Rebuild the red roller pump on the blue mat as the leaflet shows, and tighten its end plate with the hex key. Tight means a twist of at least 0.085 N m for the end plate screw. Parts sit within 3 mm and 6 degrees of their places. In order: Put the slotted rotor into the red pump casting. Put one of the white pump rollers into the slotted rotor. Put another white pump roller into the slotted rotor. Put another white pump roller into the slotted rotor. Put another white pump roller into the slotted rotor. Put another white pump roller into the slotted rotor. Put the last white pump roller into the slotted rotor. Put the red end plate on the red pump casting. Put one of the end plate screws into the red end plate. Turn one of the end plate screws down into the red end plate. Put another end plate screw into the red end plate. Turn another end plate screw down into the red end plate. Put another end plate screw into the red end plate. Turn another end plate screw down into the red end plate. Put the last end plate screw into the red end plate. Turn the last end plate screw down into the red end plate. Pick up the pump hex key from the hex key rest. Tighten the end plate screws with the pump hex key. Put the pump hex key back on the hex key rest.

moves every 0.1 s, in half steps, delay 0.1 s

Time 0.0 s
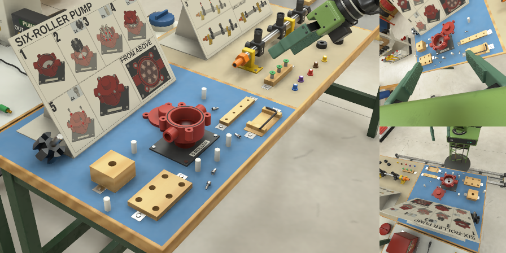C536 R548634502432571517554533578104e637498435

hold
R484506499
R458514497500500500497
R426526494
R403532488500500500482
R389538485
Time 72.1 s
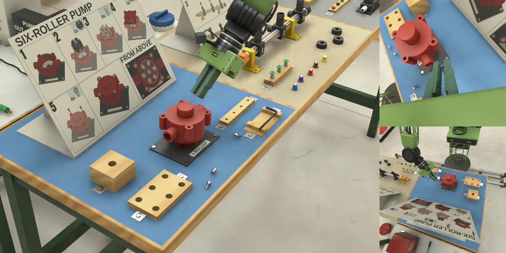C536 R501681527444572459440499580009e578539504

R465456464464502547497
R467458464464500545497
R472476473469500539497
R481498481477502531497
R492506488487502518497
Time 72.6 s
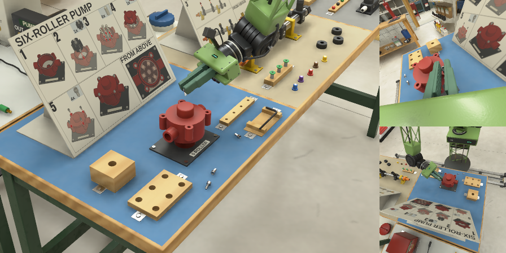C536 R492670518423529444441499581009e574548513

R497506495493500507497
R500500498497498504497
hold
R500500500500500500497
R500504500
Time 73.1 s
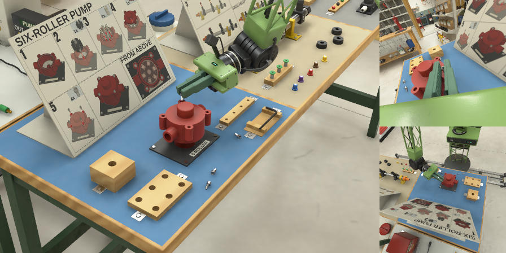C536 R491671517420519442441499581009e571553517

R498512500
R498516500
R500514498
R500510500
R500504500
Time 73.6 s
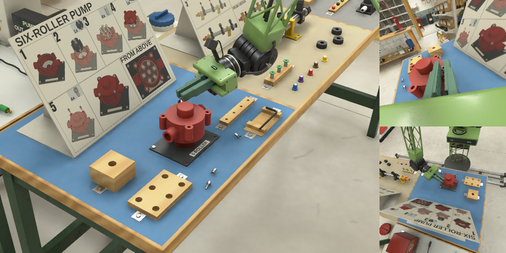C536 R491674516420519443442500581009e570555518

hold
hold
R500500500500500500506
hold
hold
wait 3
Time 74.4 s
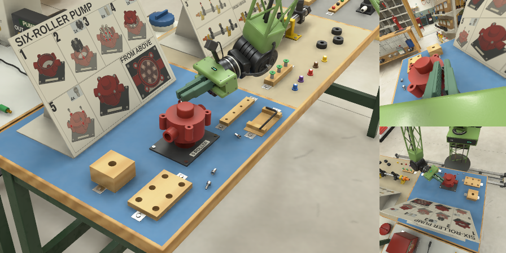C536 R491674516420519443442500581009e569556518

hold
hold
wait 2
R502504500511500486500
R506506503521500469500
R508504501529500460500
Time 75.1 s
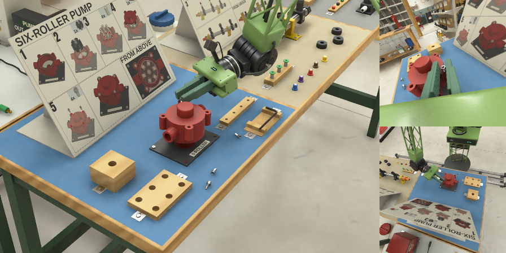C536 R491675517421524443442500581015e570554517

R505510505532500457500
R507510505534500455500
R509510506534500453500
R509510506534500453500
R509508508532500455500
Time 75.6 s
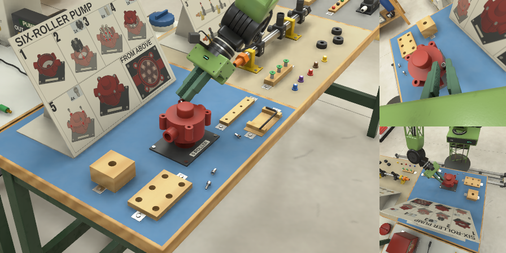C536 R493677518440566456441500581015e575538499

R509508508529500460500
R507508505528500464500
R508508503526500466500
R508506503524500465500
R507508505524500465500
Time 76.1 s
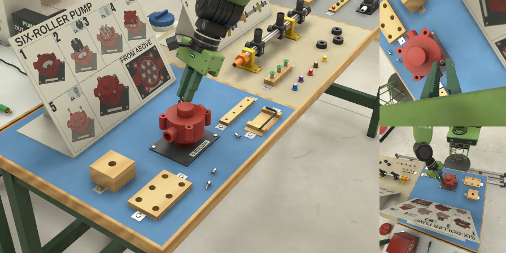C536 R495679519469592477441500581015e572532485

R507506505524500467500
R507506505524500467500
R508508503521500469500
R506504501513500482500
R504502501505500493500
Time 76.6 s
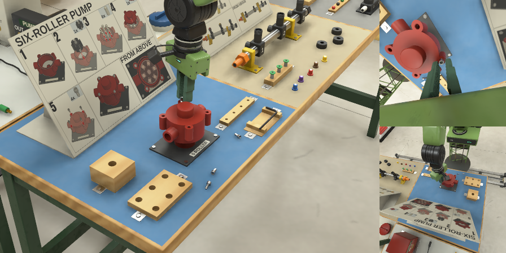C536 R497680521497600498441500581015e564533477

hold
hold
hold
R499500506
R492500509
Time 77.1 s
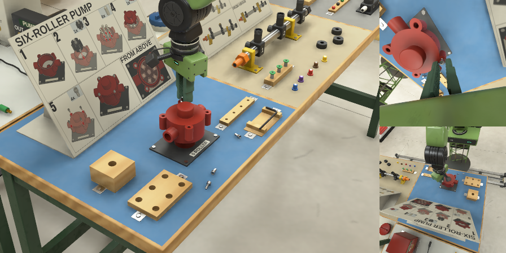C536 R497680521500600500441500581015e563533477

R480500497
R471500481
R479500478
R503500484
R524500500
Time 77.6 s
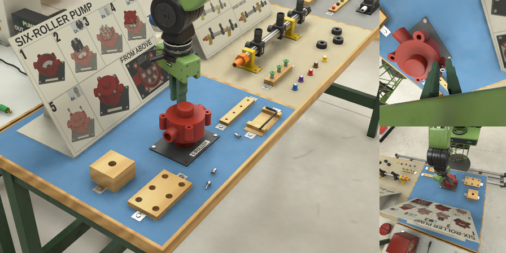C536 R493680519500600500441500581015e561534475

R530500517
R519500521
R499500516
R478500498
R470500483
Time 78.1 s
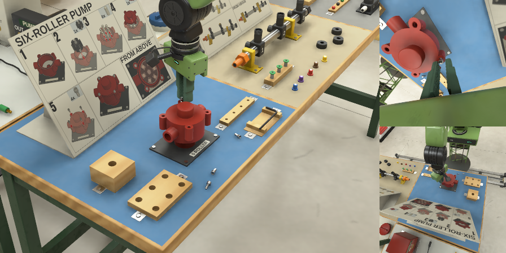C536 R497680522500600500441500581015e563533477

R481500479
R503500484
R522500500
R528500517
R519500521
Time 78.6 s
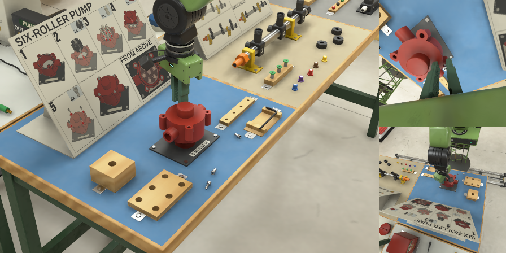C536 R495680519500600500441500581016e562533475

R499500516
R478502500
R470500483
R481500479
R503500484
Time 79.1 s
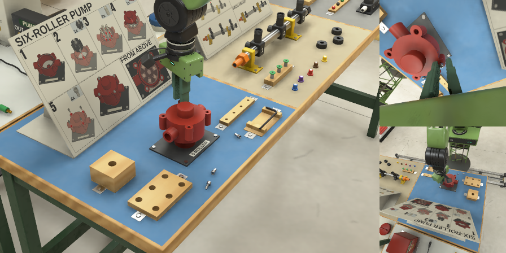C536 R494680520501600500441500581016e561534476

R522498500
R528500517
R519500521
R499500516
R478500498
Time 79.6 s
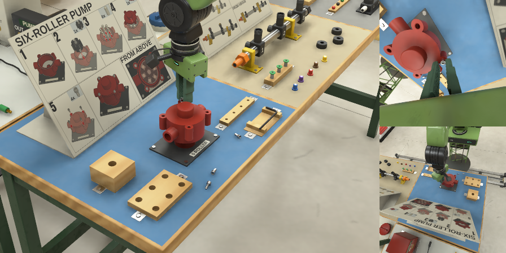C536 R497680521500600500441500581015e563533477

R470500483
R481500479
R503500484
R522498500
R528500517
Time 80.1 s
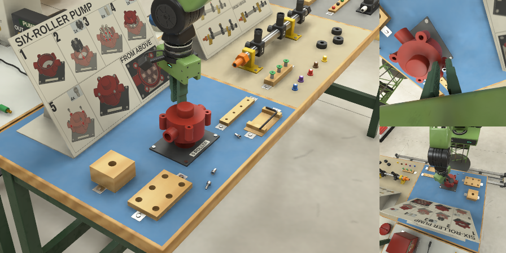C536 R494680518500600500441500581016e561534475

R519500521
R499500516
R480500501
R470500483
R481500479
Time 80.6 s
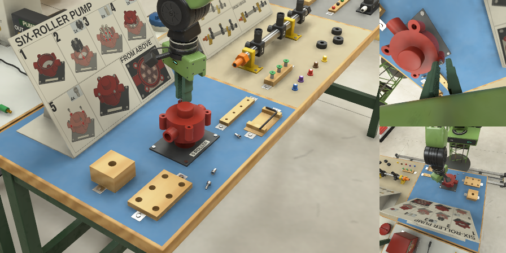C536 R496680521500600500441500581016e562534477

R503500484
R522500500
R528500517
R521500522
R499500516
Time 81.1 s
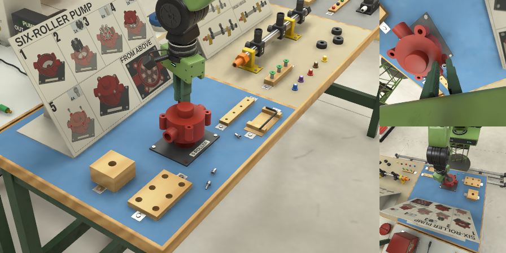C536 R496680520500600500441500581016e563533476

R478500500
R470500483
R481500479
R503500484
R522500500
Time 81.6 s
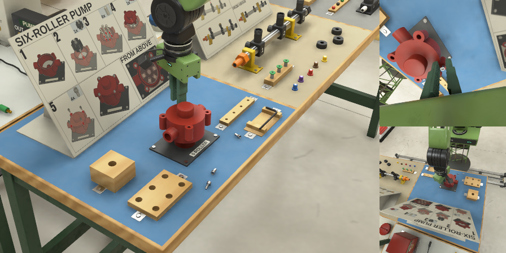C536 R493680519500600500441500581015e561534475

R530500515
R522500516
R506500511
hold
R500500502
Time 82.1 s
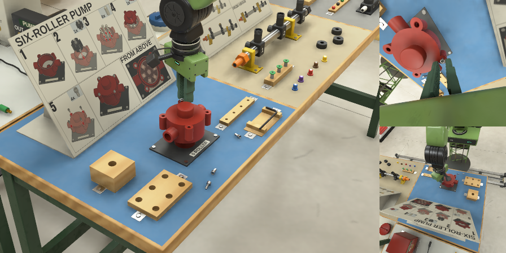C536 R497680521500600500441500581015e563533477

hold
hold
R497500504
R493500505
R481500493
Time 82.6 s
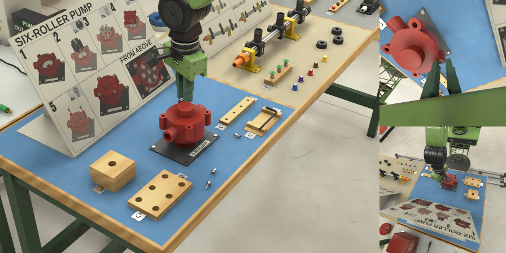C536 R497680522500600500441500581015e563533477

R471500481
R481500479
R502500486
R522500504
R527500519
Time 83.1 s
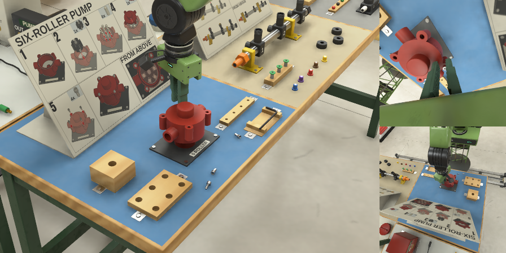C536 R494680518500600500441500581016e561534475

R519500519
R500500514
R480502497
R471500481
R481500479
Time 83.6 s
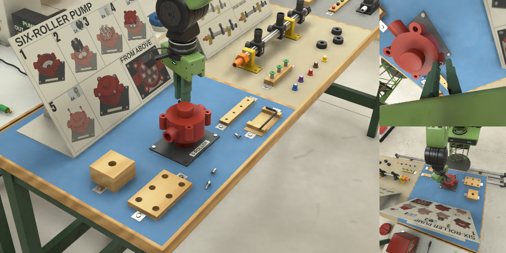C536 R495680520500600500441500581015e562534477

R502500488
R522498504
R527500519
R521500522
R502500514
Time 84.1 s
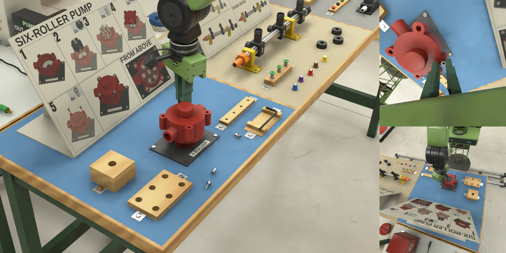C536 R497680521500600500441500581015e563533476

R479502494
R471500481
R481500481
R502500488
R522500504
